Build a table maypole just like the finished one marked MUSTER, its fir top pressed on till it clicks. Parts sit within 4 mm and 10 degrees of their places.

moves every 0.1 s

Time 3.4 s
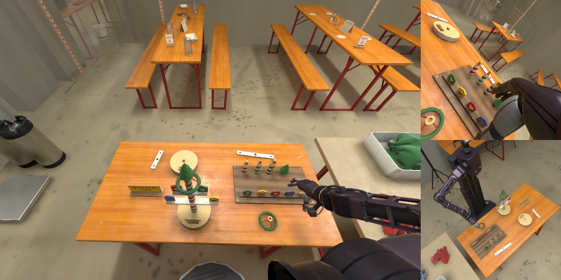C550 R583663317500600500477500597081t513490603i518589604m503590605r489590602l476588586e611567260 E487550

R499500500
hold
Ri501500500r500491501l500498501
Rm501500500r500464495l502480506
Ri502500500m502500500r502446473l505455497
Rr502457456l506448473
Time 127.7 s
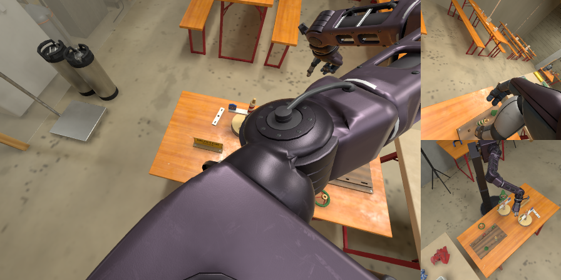C565 R596613367500600500597500523044t513511604i520567605m505568605r492534555l482533550e587536305 E450565

R542469474500519500500e499466486
R540476475500519500500
R532491480500516500500
R522506486500512500500
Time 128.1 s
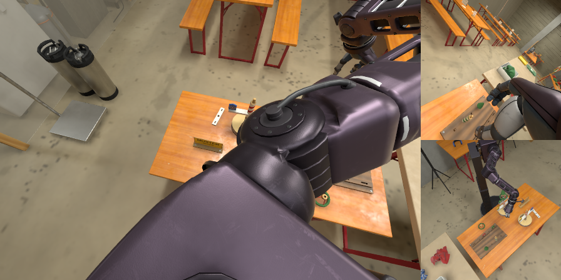C565 R610606358500600501600500500044t513511604i520567605m505568605r492534555l482533550e588526300 E450565

R510509493
R502505498
hold
hold
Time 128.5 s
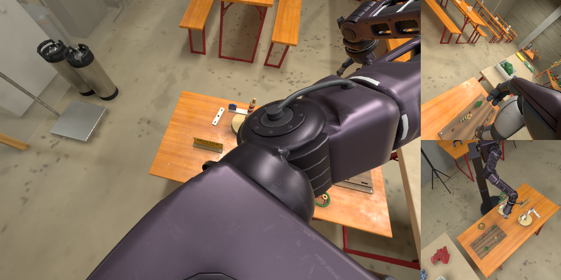C565 R612609357500600500600500497044t513511604i520567605m505568605r492534555l482533550e588527300 E450565

R498499499500501500500
hold
hold
B502502500
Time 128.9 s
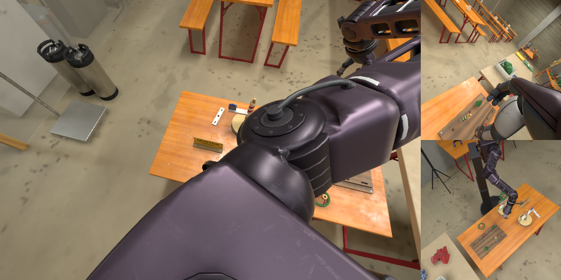C565 R612609357500600500600500496044t513511604i520567605m505568605r492534555l482533550e588527300 E450565

B508508501
B516518501
B525528502
B532536502
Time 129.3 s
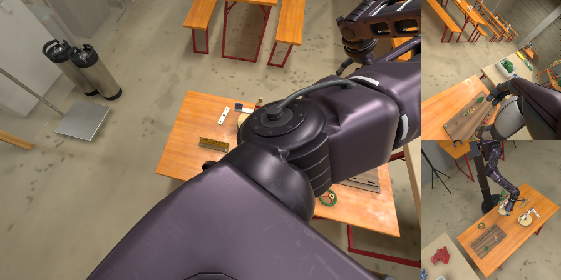C565 R611609357499600500600501496044t513511604i520567605m505568605r492534555l482533550e588527300 E450565

B538542503
B542546503
B544548504
B545549503
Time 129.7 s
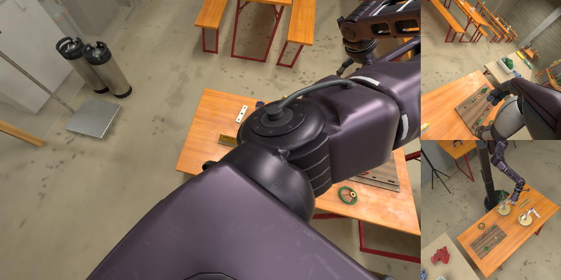C565 R612609357500600500600500496044t513511604i520567605m505568605r492534555l482533550e591527300 E450565

B543548503
B539543503
B534538503
B528531502
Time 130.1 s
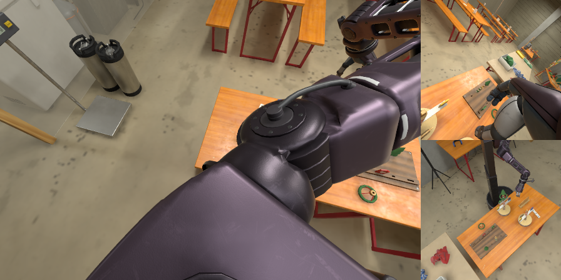C565 R613608357500600500600500496044t513511604i520567605m505568605r492534555l482533550e591527301 E450565

B521522502
B512512501
B506504500
B510499500
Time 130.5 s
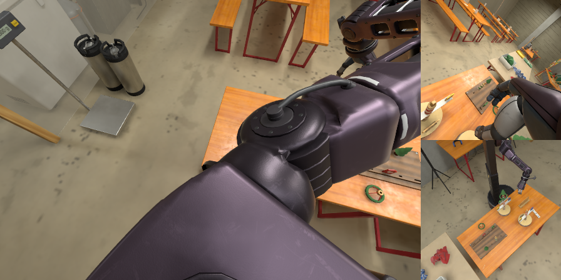C565 R613609357500600500600500496044t513511604i520567605m505568605r492534555l482533550e589528300 E450565

B522498501
B536497502
B548497503
B557496503
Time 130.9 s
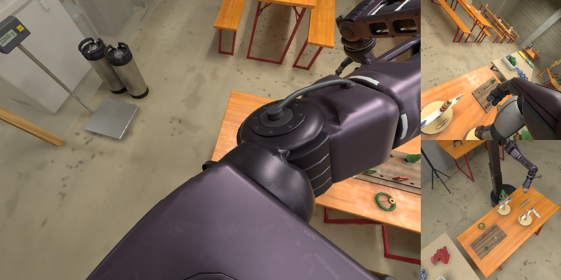C565 R611609358500600501600500496044t513511604i520567605m505568605r492534555l482533550e589527299 E450565

B563496503
B566496503
B566496503
B563495503
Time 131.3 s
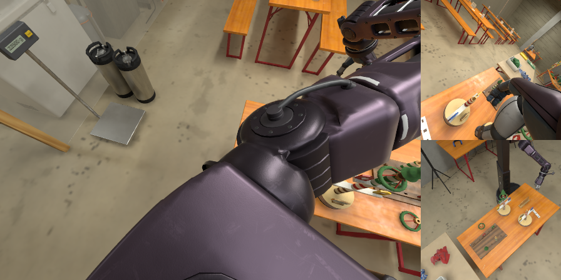C565 R612609357500600500600500496044t513511604i520567605m505568605r492534555l482533550e590527297 E450565

B558496503
B550497502
B540497502
B528498501
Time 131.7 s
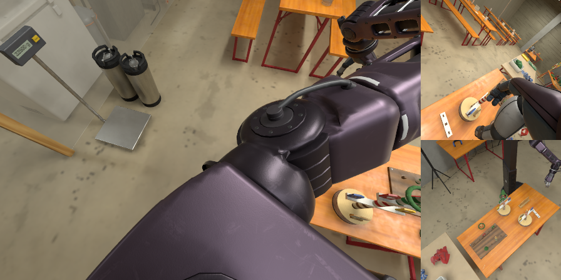C565 R613608357500600500600500496044t513511604i520567605m505568605r492534555l482533550e590527297 E450565

B515499501
hold
hold
hold
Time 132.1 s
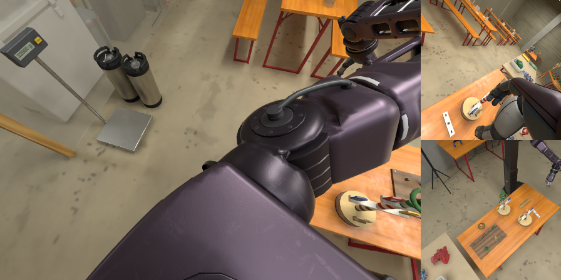C565 R612608357500600501600500496044t513511604i520567605m505568605r492534555l482533550e588527300 E450565

hold
hold
hold
hold
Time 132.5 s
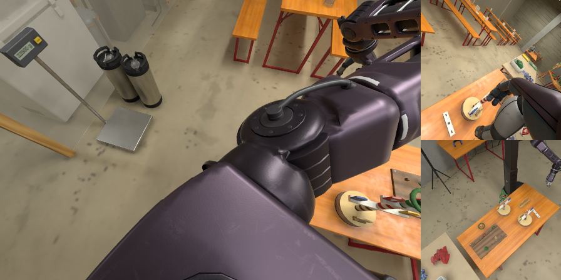C565 R612609357500600500600500496044t513511604i520567605m505568605r492534555l482533550e588527300 E450565

hold
hold
hold
hold
R498500500
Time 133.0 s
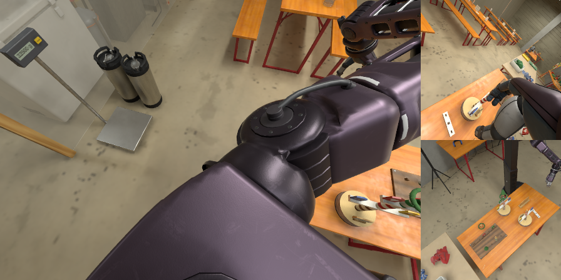C565 R612609357500600500600500496044t513511604i520567605m505568605r492534555l482533550e588527300 E450565

R498503500e500505502
R498506500e500509501
R498510500e500513501
R498513500e499516501
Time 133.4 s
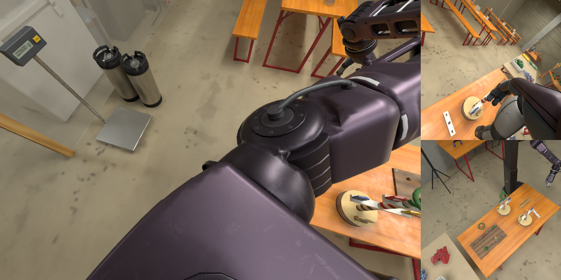C565 R612609357500600500600500496044t513511604i520567605m505568605r492534555l482533550e588527300 E450565

R498517499e499519501
R498521499e500522501
R499524499e500524502
R499527500e500526504
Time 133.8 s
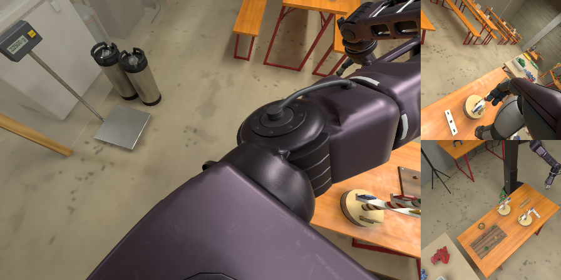C565 R612609357500600500600500496044t513511604i520567605m505568605r492534555l482533550e588526300 E450565

R498526500e499525504
R498524500e499524503
R498521499e500524501
R498521499e500524501
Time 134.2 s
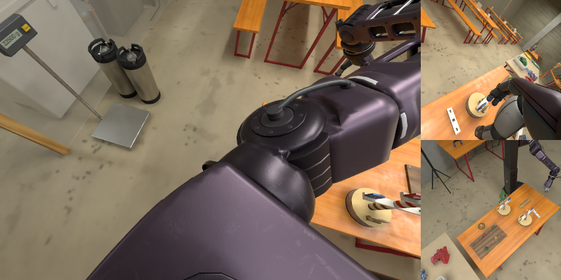C565 R612610357500600500600500496044t513511604i520567605m505568605r492534555l482533550e588527301 E450565

R499521500e500524501
R499522500e499524502
R499523500e500525501
R498522499e500524501
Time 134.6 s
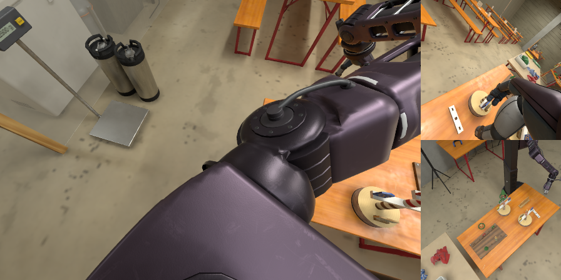C565 R612610357500600500600500496044t513511604i520567605m505568605r492534555l482533550e588527301 E450565

R498521499e500523501
R498520500e499522501
R499522500e499524502
R499524500e500526502
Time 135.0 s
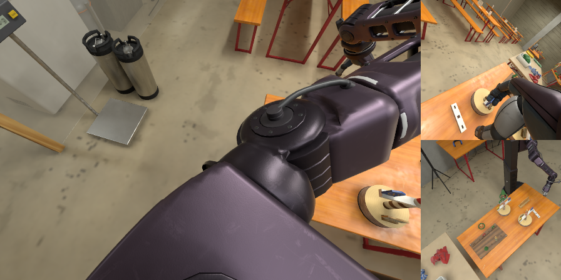C565 R612610357500600500600500496044t513511604i520567605m505568605r492534555l482533550e588527301 E450565

R499522500e500524501
R498521500e500523501
R498520499e500522501
R498519499e500521501
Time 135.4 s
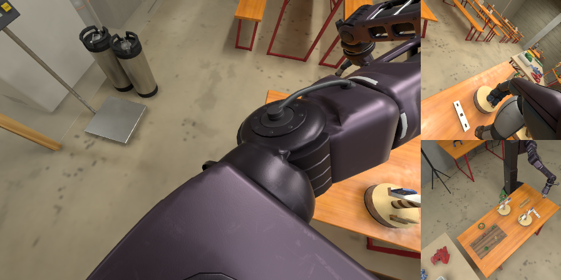C565 R612611357500600500600500496044t513511604i520567605m505568605r492534555l482533550e588527301 E450565

R499519500e499521501
R499522500e499524502
R499523500e500525501
R498522500e500524501
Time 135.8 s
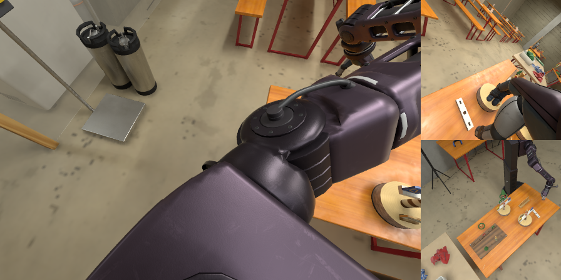C565 R612610357500600500600500496044t513511604i520567605m505568605r492534555l482533550e588527301 E450565

R498521499e500523501
R498521499e500523501
R499520500e500522501
R499520500e499522502
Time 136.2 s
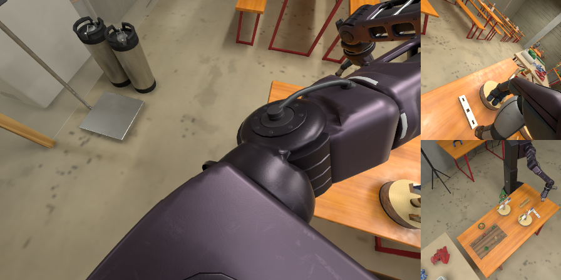C565 R612610357500600500600500496044t513511604i520567605m505568605r492534555l482533550e588527301 E450565

R499522500e499523502
R498523500e500524501
R499519500e500522500
R498521499e500523501
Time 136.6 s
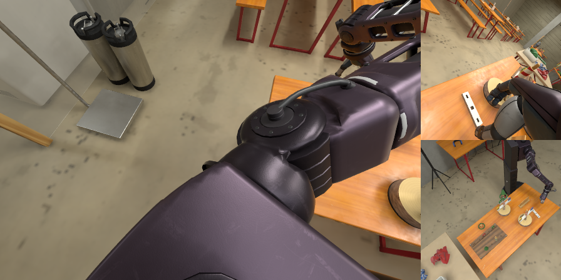C565 R612610357500600500600500496044t513511604i520567605m505568605r492534555l482533550e588527301 E450565

R499521499e500523501
R499520500e500522501
R499519500e500521501
R498519500e499521501
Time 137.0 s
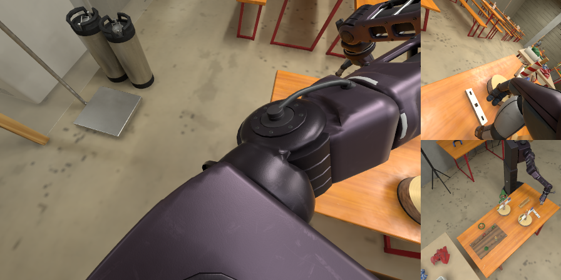C565 R612610357500600500600500496044t513511604i520567605m505568605r492534555l482533550e588527301 E450565

R498521499e499522501
R499523500e500525501
R499522500e500524501
R499521500e500523501
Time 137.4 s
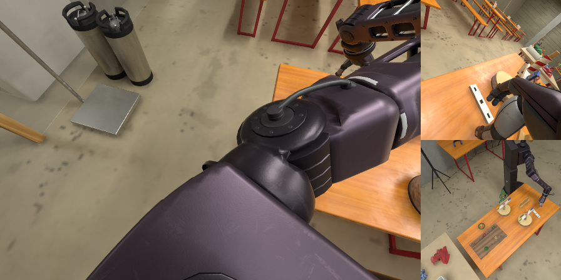C565 R612610357500600500600500496044t513511604i520567605m505568605r492534555l482533550e588527301 E450565

R498519499e500522500
R499517500e500521499
R499513500e500518499
R499510500e500514500
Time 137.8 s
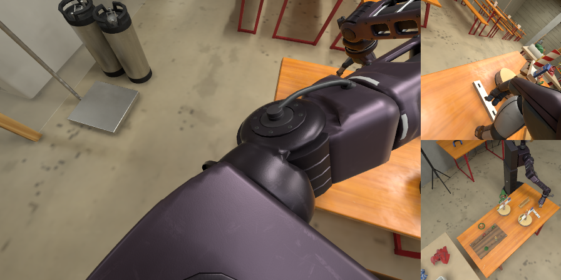C565 R612609357500600500600500496044t513511604i520567605m505568605r492534555l482533550e588527300 E450565

R498506500e499508502
Re500505501
hold
R499500499
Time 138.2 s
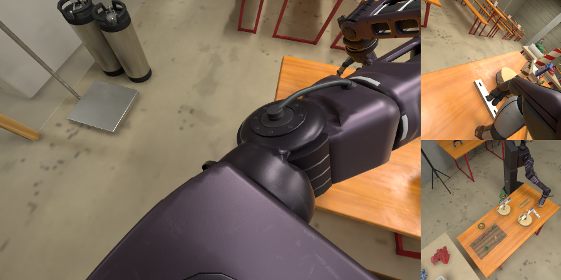C565 R612608357500600500600500496044t513511604i520567605m505568605r492534555l482533550e588527300 E450565

hold
hold
R501500500500501500500
R511502498500507500500
R522505495500514500500
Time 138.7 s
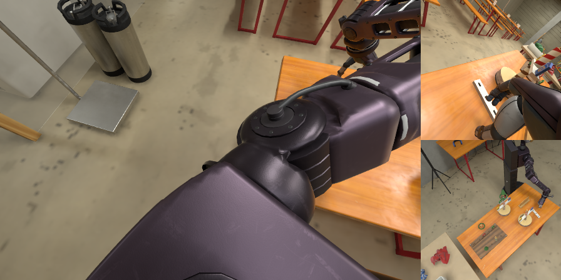C565 R614609357500600500600500493044t513511604i520567605m505568605r492534555l482533550e588528300 E450565

R529506494500519500500
R533506493500521500500
R532506493500521499500
R531508493500519499500
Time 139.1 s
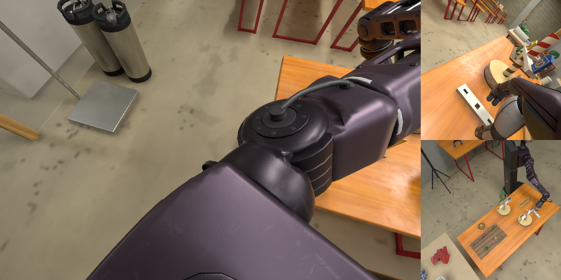C565 R626611354499600500594501467044t513511604i520567605m505568605r492534555l482533550e587533304 E450565

R522513495499515499500
R514517497499510500500
R505512499500505499500
R501505499
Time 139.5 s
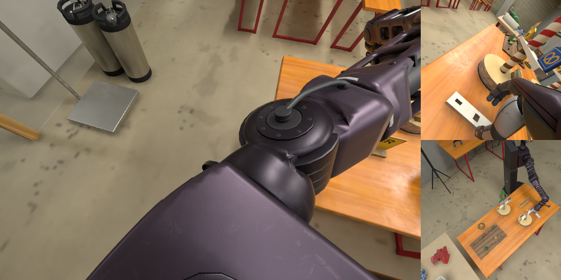C565 R633617353499600500588500453044t513511604i520567605m505568605r492534555l482533550e586540309 E450565

hold
R498499499500500500500
hold
hold
R499512500
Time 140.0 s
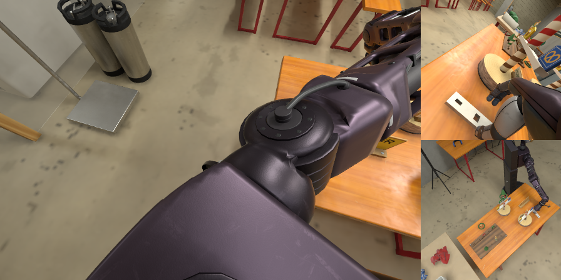C565 R633617353500600500588500452044t513511604i520567605m505568605r492534555l482533550e586540309 E450565

R499523499500501500500
R498526500
R498519500
R498510500
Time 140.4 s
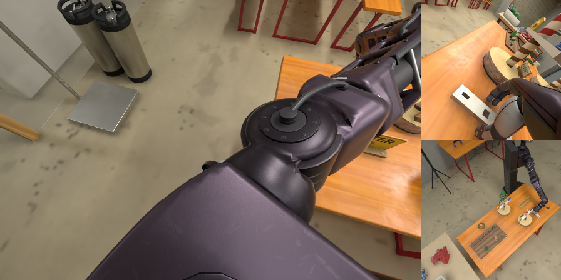C565 R633626353499600500587501452044t513511604i520567605m505568605r492534555l482533550e584545313 E450565

hold
hold
Rt500507500i500494500m500494500
Rt500513500i500488500m500488500
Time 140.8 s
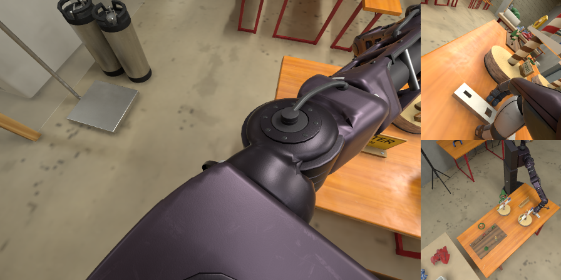C565 R633627353500600500587500452038t513514605i520564605m505565605r492534555l482533550e583546314 E450565

Ri500488500m500488500
Rt500505500i500498500m500498500
Rt501514496i499494498m500495498r500500498l500500498
Rt503525490i499489496m500490495
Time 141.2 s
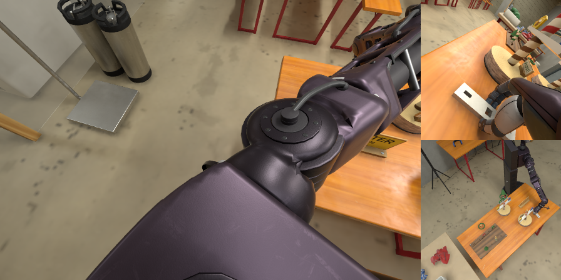C565 R633627353500600500587500452022t513523604i519558605m505558605r492534554l482533549e583546314 E450565

Rt503529487i498484495m500485494r500500498l501500498
Rt503527488r500500498l501501498
Rt503527489i498483495m499485494r500500498
Rr500500498l500500498
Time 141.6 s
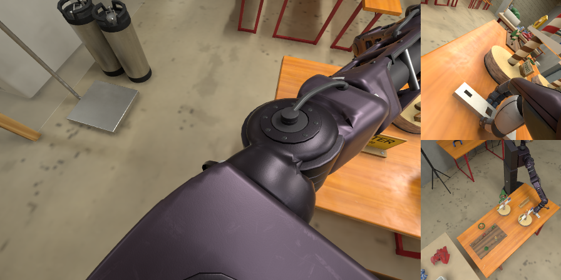C565 R633627353500600500587500452020t513524604i519557605m505557605r492534552l482534547e583546314 E450565

Rr500500498l500500498
hold
Rt502524490i499486495m500488495r500500498l500500498
Rt502523491i499487496m500488496r500500498
R497499499t502522492m500489496l500501498
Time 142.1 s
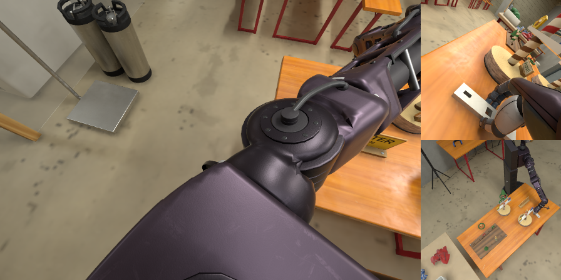C565 R633627353500600500587500452020t512524604i520557605m505557605r492534549l482534544e583546314 E450565

Rt502521492i498488496r500501498
Rt502521493i498489497
Rt502520493m499490496
hold
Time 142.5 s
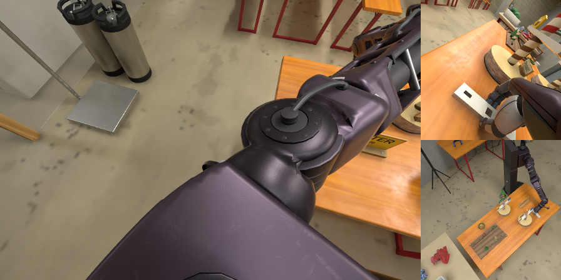C565 R633627353500600500587500452021t512524604i519557605m505557605r492535547l482535543e583546314 E450565

hold
R499495499t503522492i499488496m500489496r500501499
R499490499t503524491i499487496m500488495
R500484499
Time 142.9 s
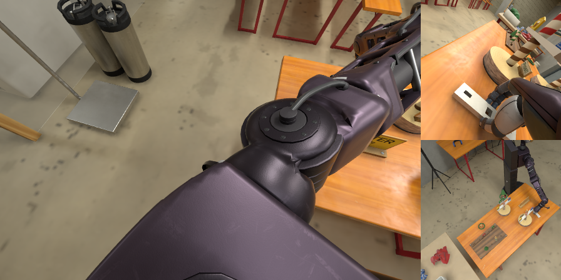C565 R633625353500600500588500452020t513524604i520557605m505557605r492536547l482535543e584545313 E450565

R500481499
R499486499
hold
hold
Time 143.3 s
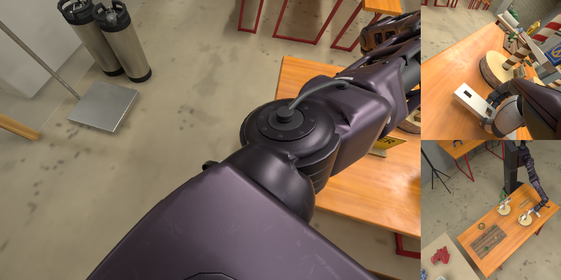C565 R633621353500600500587500452020t513524604i520557605m505557605r492536547l482535543e585542311 E450565

hold
R487495502500493499500
R475490505500486499500
R467486508500481500500
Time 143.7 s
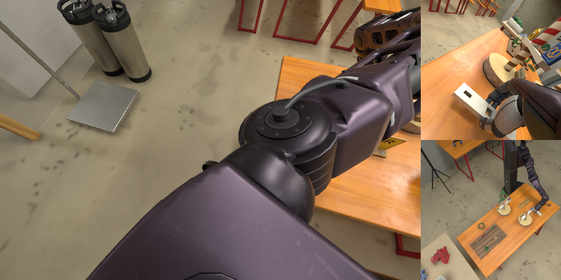C565 R628618354501600500593499462020t513524604i520557605m505557605r492536547l482535543e586538309 E450565

R466486509500480500500
R466487509500480500500
R467488508500480500500
R467487508500480501500
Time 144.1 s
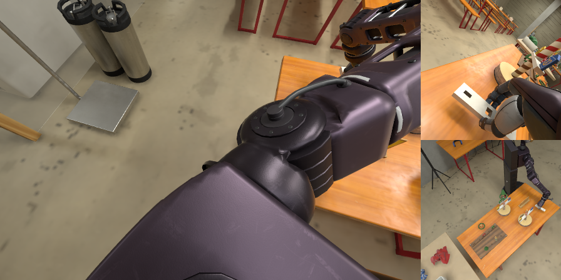C565 R615614358501600500599499488020t513524604i520557605m505557605r492536547l482535543e587531305 E450565

R467487509500480501500
R467487509500480500500e502493492
R467488508500480500500
R466489508501480500500
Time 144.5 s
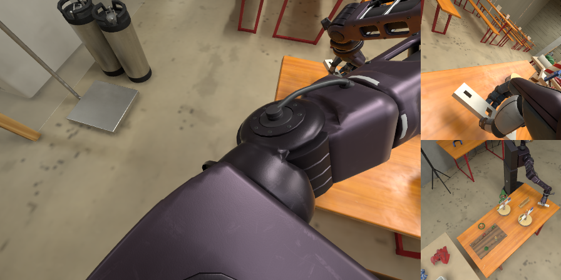C565 R603609361501600500599499515020t513524604i520557605m505557605r492536547l482535543e587527301 E450565

R467490508500481500500
R470496507500482501500
R476503506500484501500
R486505503
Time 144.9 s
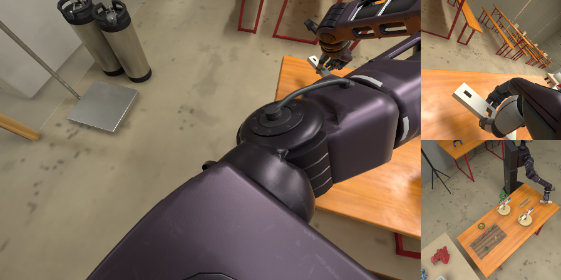C565 R592608364500600500593500538020t513524604i520557605m505557605r492536547l482535543e587525301 E450565

R494502501500496500500
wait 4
R499500500
hold
R500500501
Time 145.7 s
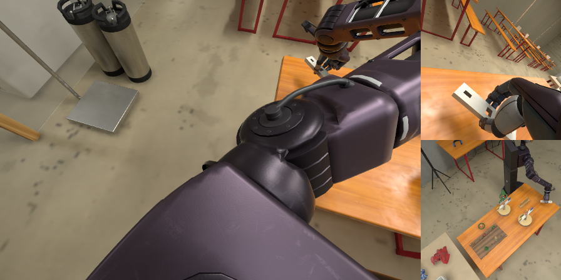C565 R592608364500600500592500539020t513524604i520557605m505557605r492536547l482535543e587526301 E450565

hold
hold
hold
hold
R498497499
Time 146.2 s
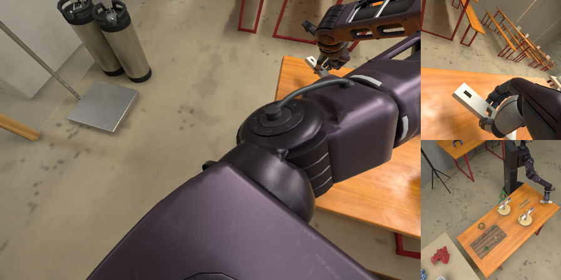C565 R592608364500600500592500539020t513524604i520557605m505557605r492536547l482535543e587526301 E450565

R498493499e500495500
R499487499e500489501
R499482500e500483501
R499479500e500480501
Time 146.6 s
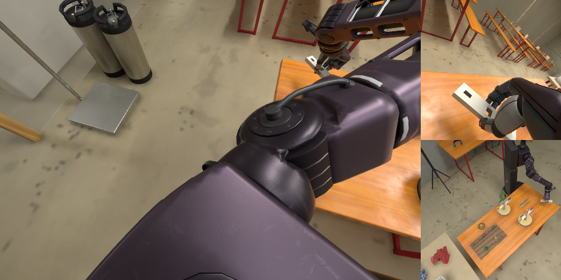C565 R592608364500600500592500539020t513524604i520557605m505557605r492536547l482535543e587527301 E450565

R499475500e500478500
R499472500e500476499
R499473500t502523492i498487496m500489496e500477499
R499476500e500478500
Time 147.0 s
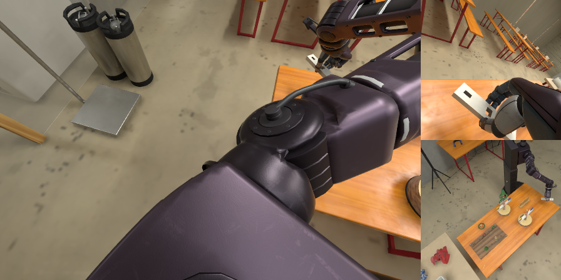C565 R592606364500600500592500539020t513524604i519557605m505557605r492536547l482535543e587526300 E450565

R499478500e500479501
R499477500e500478501
R499476499e500477500
R499476499e500478500
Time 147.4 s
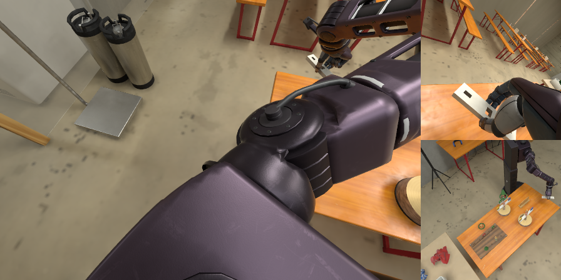C565 R592606364500600500592500539020t513524604i519557605m505557605r492536547l482535543e587526300 E450565

R498478499e500479501
R498477500e500479501
R499477500e500478501
R499478500t501522492m500490496e500478502
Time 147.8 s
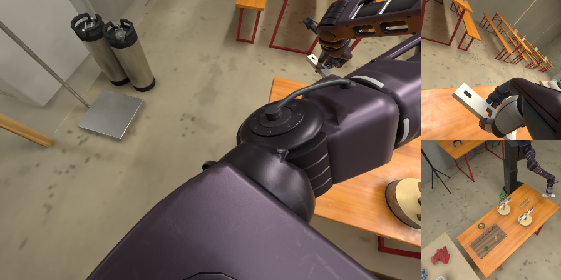C565 R592607364500600500592500539020t513524604i519557605m505557605r492536547l482535543e587526300 E450565

R499476500e500477501
R498475500e500476501
R499475500e500476501
R499474499e500475501
